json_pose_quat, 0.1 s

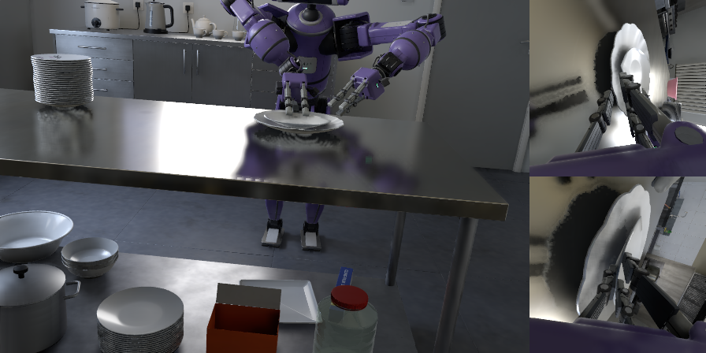R 800 -14 665, 88 15 -46, 45 8 89, 6. L 764 127 688, 54 -64 -55, 35 -42 84, 19. Camera 2426 11 989, -95 -7 -32, -9 99 6
{"right": {"position": [0.800, -0.014, 0.665], "rotation": [0.335, 0.549, 0.654, 0.399], "gripper": 0.006}, "left": {"position": [0.764, 0.127, 0.688], "rotation": [0.448, 0.826, 0.302, 0.164], "gripper": 0.019}}

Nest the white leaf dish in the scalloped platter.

{"right": {"position": [0.799, -0.014, 0.659], "gripper": 0.016}, "left": {"position": [0.763, 0.127, 0.688]}}
